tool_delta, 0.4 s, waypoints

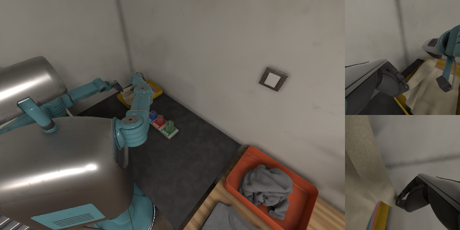R -221 803 1061, 44 76 48, -49 -24 84, 0, tips 15 39 124, 17 53 125, 6 44 67. L -368 786 910, 48 85 20, 34 3 -94, 0, tips 15 -39 123, 16 -54 124, 7 -45 63. Base. Camera 903, 1 76 65, 100 -1 0

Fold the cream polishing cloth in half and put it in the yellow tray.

R506492509500500500500t501502500i500497499m500500499 L494505512500500500500t501492497i501505498m500500500 B500500500
